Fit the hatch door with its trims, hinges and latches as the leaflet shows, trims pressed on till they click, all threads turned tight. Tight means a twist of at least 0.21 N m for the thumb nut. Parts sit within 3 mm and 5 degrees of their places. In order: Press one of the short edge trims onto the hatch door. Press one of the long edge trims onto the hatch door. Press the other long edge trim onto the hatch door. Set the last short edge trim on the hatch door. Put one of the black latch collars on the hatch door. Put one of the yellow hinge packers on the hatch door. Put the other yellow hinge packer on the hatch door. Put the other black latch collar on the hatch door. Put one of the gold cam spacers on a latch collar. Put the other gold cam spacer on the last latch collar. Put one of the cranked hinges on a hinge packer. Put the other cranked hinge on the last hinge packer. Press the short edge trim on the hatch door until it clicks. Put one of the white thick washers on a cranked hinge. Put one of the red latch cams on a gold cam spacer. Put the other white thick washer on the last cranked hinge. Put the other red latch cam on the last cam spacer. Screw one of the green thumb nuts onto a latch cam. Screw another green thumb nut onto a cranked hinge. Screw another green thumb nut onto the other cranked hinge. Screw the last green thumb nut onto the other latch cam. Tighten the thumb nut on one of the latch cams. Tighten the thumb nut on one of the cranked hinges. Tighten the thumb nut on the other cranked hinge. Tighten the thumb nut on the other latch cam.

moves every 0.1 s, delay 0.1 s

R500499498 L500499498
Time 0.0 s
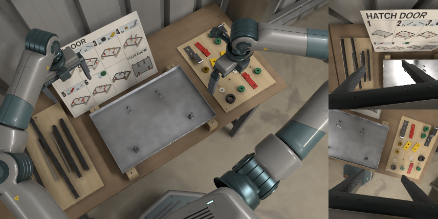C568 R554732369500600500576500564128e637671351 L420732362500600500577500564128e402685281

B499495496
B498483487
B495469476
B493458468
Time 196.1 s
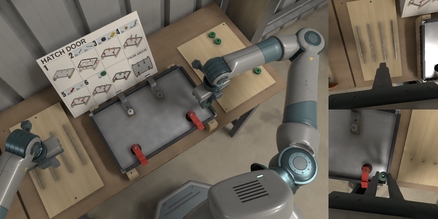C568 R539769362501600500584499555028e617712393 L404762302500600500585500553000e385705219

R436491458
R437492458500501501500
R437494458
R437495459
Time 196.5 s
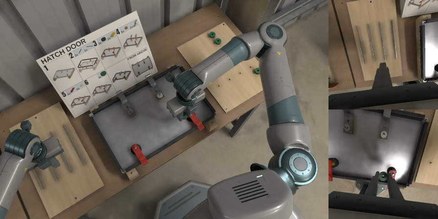C568 R517766347501600500584499554028e585708395 L404762301500600500585500553000e385705219

R437496459
R437498459
R439500460e431498473
R445503464e441498473
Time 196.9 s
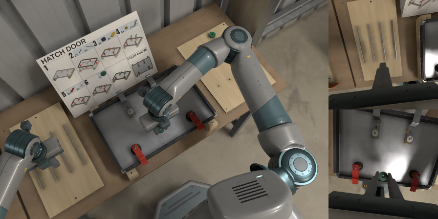C568 R494765333501600500584499554028e556707389 L404762301500600500585500553000e385705219

R453506469
R464509476
R475511484500501502500
R487508491
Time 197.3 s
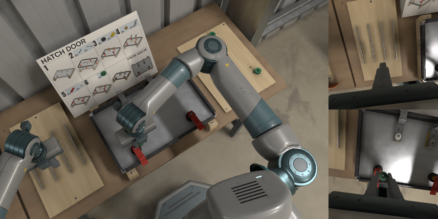C568 R476767322501600500584499554028e537707379 L404762301500600500585500553000e385705220

hold
hold
R501499500
hold
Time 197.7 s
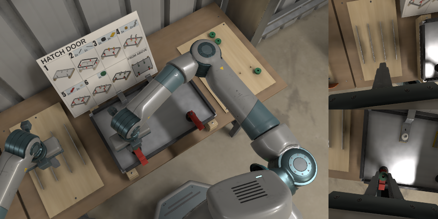C568 R473769320500600500585500553028e534708378 L404762301500600500585500553000e385705220

hold
hold
R502499500
hold
hold
R502499500
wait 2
R501500500499500500500
R501500500498500499500
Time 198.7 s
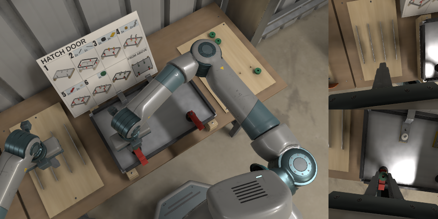C568 R473769320500600500585500553028e534708378 L404762301500600500585500553000e385705219

R501502500
R502504500
R502506499
R502508499
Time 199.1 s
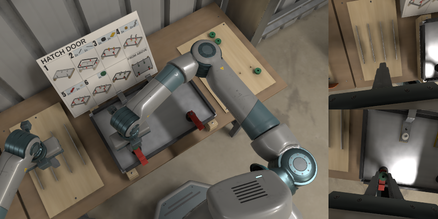C568 R473771320501600499585500553028e534710378 L404762301500600500585500553000e385705219

R501508499
R501507500
hold
hold
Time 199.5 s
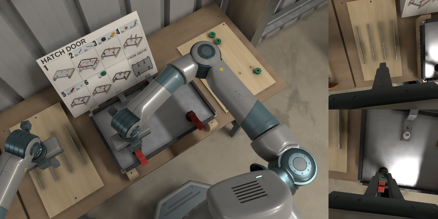C568 R473773320501600499585500553028e534711378 L404762301500600500585500553000e385705219

R501501500501523500500
R501501500501546500500
R501501500501563500500
R501501500500568500500
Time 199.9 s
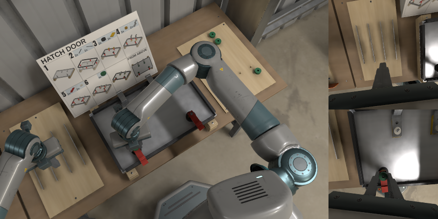C568 R473773320501600499599500514028e534711378 L404762301500600500585500553000e385705220

R501500500500569499500
R501500500500569499500
R501500500500570499500
R501500500501570499500
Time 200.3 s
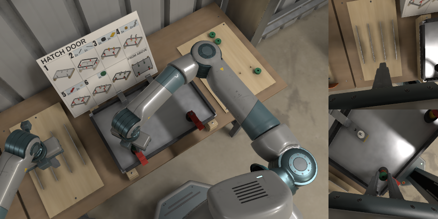C568 R473773320500600499584499445028e535711378 L404762301500600500585500553000e385705220

R501500500501570499500
R501500500500570499500
R501500500500569500500
R501500500501569500500
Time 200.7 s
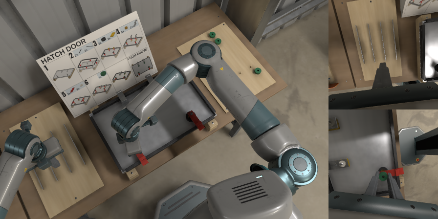C568 R473773320501600499516499401028e534710378 L404762301500600500585500553000e385705220

R501500500501569499500
R501500500501569499500
R501500500501569499500
R501500500501566500500
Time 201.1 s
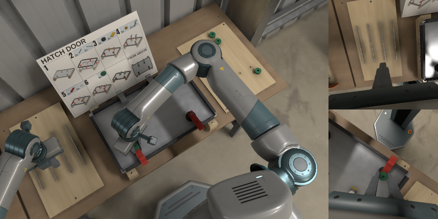C568 R473773320501600499438499422027e535709378 L404762301500600500585500553000e385705220

R501500500501546500500
R501500500500524499500
hold
hold
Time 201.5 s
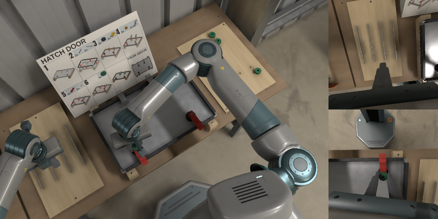C568 R473773320500600498408500462027e535709378 L404762301500600500585500553000e385705220

hold
R501500500500500500514
hold
hold
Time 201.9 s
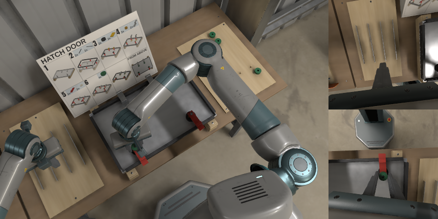C568 R473774320500600498407499463041e535709378 L404762301500600500585500553000e385705219

hold
hold
hold
R502484501
R505470505501499500500
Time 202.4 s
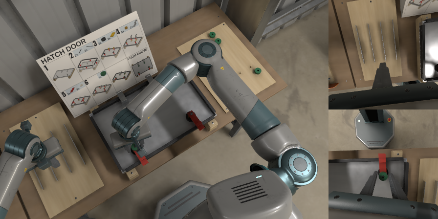C568 R473773320500600498407500463041e535708378 L404762301500600500585500553000e385705219

R516464521501497500500
R529470538500495500500
R539479554500494500500
R544488562500494500500
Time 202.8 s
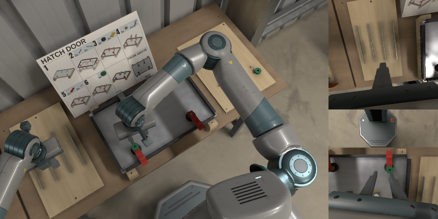C568 R478763328500600499409500459041e541703382 L404762301500600500585500553000e385705220

R545494563500493500500
R545497563500493499503
R545500563500493499500e568503518
R545501563500493500500e566503513
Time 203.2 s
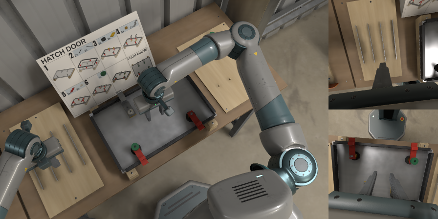C568 R495761353500600499413500451044e570703393 L404762301500600500585500553000e385705219

R546503563501493500500e566507510
R546504563501493500500e562509506
R545505564501493500500
R545505564501493500500
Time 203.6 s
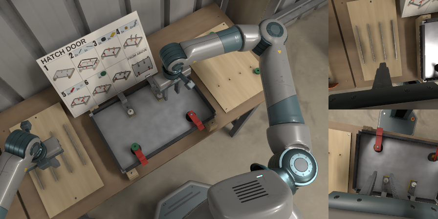C568 R509762372500600499417499444044e588705395 L404762301500600500585500553000e385705219

R545506563501493500500
R545507563501493500503
R545509563501493500500
R545509563501493500500
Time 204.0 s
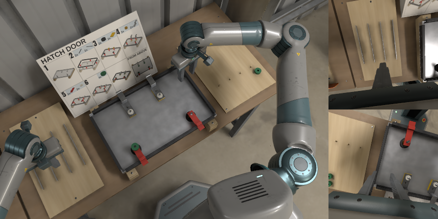C568 R524764395500600499422499438047e607708394 L404762301500600500585500553000e385705219

R544510563501493500500e530504494
R544511563501493500500e526502494
R544513562501493500500
R544514562501493500500
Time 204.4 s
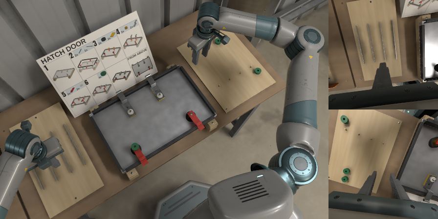C568 R540768417500600499427499431047e619710392 L404762302500600500585500553000e385705219

R544516562501493500500
R543517561501493500500
R539519556501494500500
R534521549502494500500
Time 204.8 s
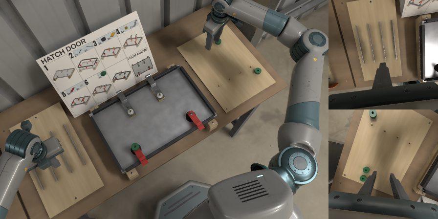C568 R555774439500600499433499425047e625712390 L404762302500600500585500553000e385705219

R526523538502495500500
R518523526
R510516514
R504508506501499499500
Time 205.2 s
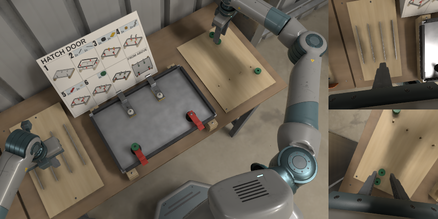C568 R564783452499600499437499422047e624716391 L404762302500600500585500553000e385705219

hold
hold
hold
hold
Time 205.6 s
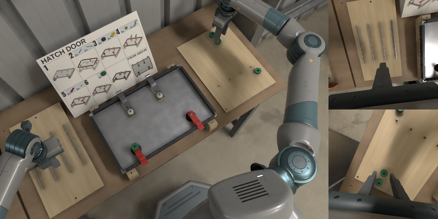C568 R564783452500600500438500422047e624716391 L404762302500600500585500553000e385705219

hold
R499499498
hold
R499498498
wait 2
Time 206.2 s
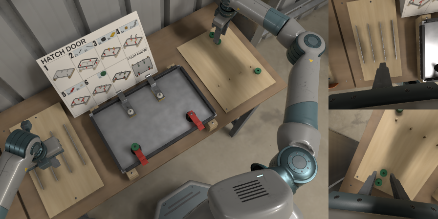C568 R564783452500600500438500422047e623716391 L404762302500600500585500553000e385705219

R500499499
hold
R500504499
R500511499
R501517499
R501519499
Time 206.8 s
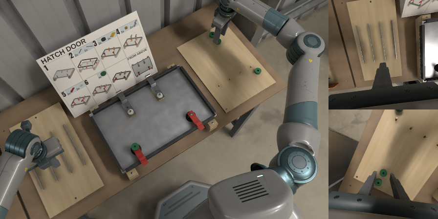C568 R564785452500600500438500422047e623717391 L404762302500600500585500553000e385705219

R501517498
R500512499
R500508499
hold
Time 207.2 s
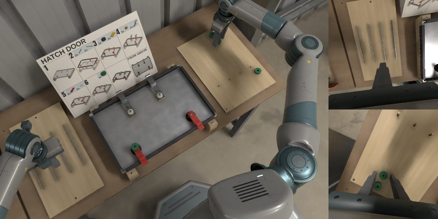C568 R564791452500600500438500422047e623720391 L404762302500600500585500553000e385705219

hold
hold
R501499499500500501460
R501499499500500501460
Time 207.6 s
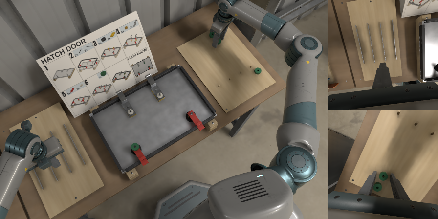C568 R564792452500600500438500422045e623720391 L404762302500600500585500553000e385705219

R501499499500500500460
R500499499500500500490
R500499499500500500490
R500499499500500500490
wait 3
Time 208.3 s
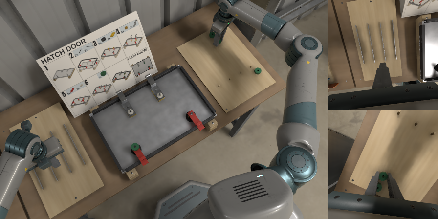C568 R564792452500600500438500422028e623720391 L404762302500600500585500553000e385705219

hold
R493488492501495500500
R485477484501488500500
R471469471500476500500
R461469460499467500500
R452472452499460500500e484486505
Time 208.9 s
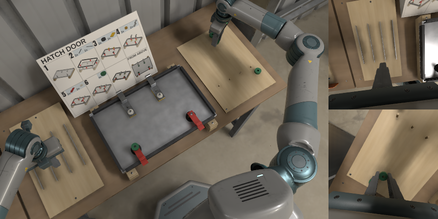C568 R557785446500600501453500412028e623717391 L404762302500600500585500553000e385705219

R448475449500457500500e479488506
R447478447499456500500
R447481446499456500500
R446483446499455500500
